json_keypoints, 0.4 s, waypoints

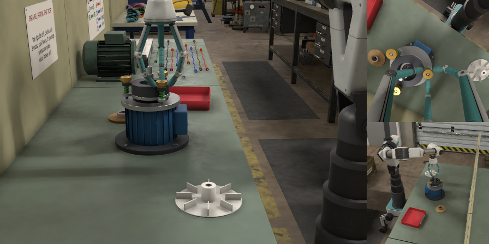R 468 -115 182, 0 0 -100, -1 100 0, 32, tips 0 -22 200, 20 11 199, -20 12 199. Base. Camera 429 1027 466, -1 -95 -32, -100 1 -1
{"arm": {"points": [468.4, -115.2, 301.7, 468.6, -141.2, 181.6, 468.1, -89.0, 181.7], "thumb": [0.0, -21.6, 199.8], "index": [19.9, 11.3, 199.3], "middle": [-19.9, 11.9, 199.3]}, "base": [0.0, 0.0, 0.000]}

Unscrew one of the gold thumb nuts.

{"arm": {"points": [469.0, -115.6, 301.5, 473.8, -129.6, 181.5, 463.9, -101.3, 181.6], "thumb": [0.0, -17.8, 199.1], "index": [14.5, 8.7, 199.3], "middle": [-15.9, 9.0, 199.3]}, "base": [0.0, 0.1, 0.000]}
